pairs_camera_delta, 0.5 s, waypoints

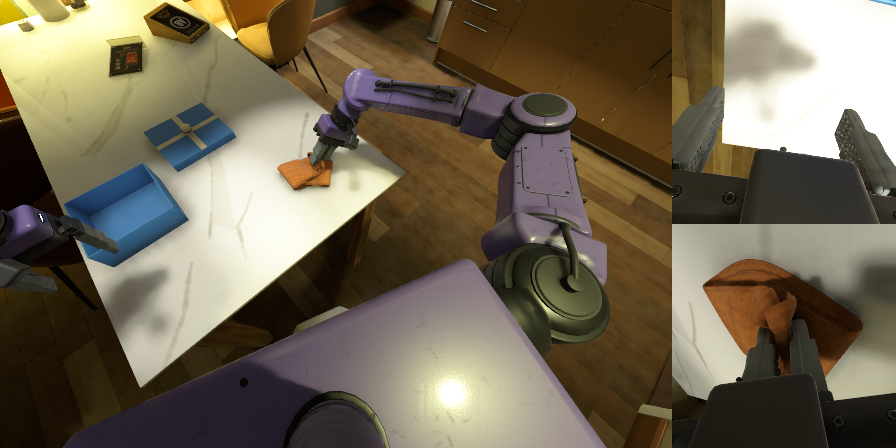R -52 -182 676, -52 57 64, 76 -3 65, 15. L -448 69 415, 0 45 89, 74 -60 30, 94. Base. Head -23 63. Camera 1314, 0 -45 -89

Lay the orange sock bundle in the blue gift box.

R: position x=+16 y=-25 z=-38 rotation rx=+5.9 ry=+2.1 rz=-12.0 grip=+46 | L: position x=+0 y=+0 z=+0 rotation rx=+0.6 ry=+0.6 rz=-0.4 | base forward=+0 left=+0 turn_left=-0.1
